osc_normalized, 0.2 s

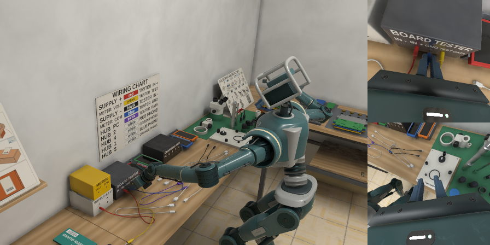R 292 -390 259, 54 39 -74, 59 -81 -1, 26. L 572 477 41, 66 0 -75, -1 -100 0, 10. Base. Camera -372 1606 1087, 46 -78 -43, -85 -53 4

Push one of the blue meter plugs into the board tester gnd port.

[0.000, 0.000, 0.000, 0.000, 0.000, 0.000, 0.53, 0.009, 0.000, 0.001, 0.000, 0.000, 0.000, 1.00, 0.000, 0.000, 0.000]
